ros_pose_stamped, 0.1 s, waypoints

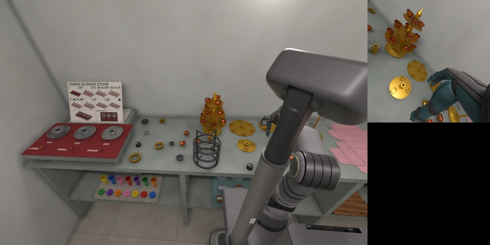R 404 -36 1095, 3 -1 -100, 100 1 3, 70, tips 13 -2 105, 18 80 106, 3 81 105. Base. Camera -297 315 1678, 78 9 -61, 9 -100 -4
pose: {position: {x: 0.4039, y: -0.0358, z: 1.0948}, orientation: {x: 0.703, y: 0.711, z: 0.010, w: 0.014}}
gripper: {position: 0.0703}
thumb: {thumb_x: 0.0127, thumb_y: -0.0025, thumb_z: 0.1047}
index: {index_x: 0.0181, index_y: 0.0803, index_z: 0.1056}
middle: {middle_x: 0.0032, middle_y: 0.0805, middle_z: 0.1052}
base: {forward: 0.0000, left: 0.0000, turn_left: 0.000}

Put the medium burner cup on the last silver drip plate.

pose: {position: {x: 0.4039, y: -0.0354, z: 1.0948}, orientation: {x: 0.702, y: 0.712, z: 0.005, w: 0.013}}
gripper: {position: 0.0697}
thumb: {thumb_x: 0.0129, thumb_y: -0.0028, thumb_z: 0.1047}
index: {index_x: 0.0181, index_y: 0.0804, index_z: 0.1055}
middle: {middle_x: 0.0032, middle_y: 0.0808, middle_z: 0.1052}
base: {forward: 0.0000, left: -0.0399, turn_left: 0.000}
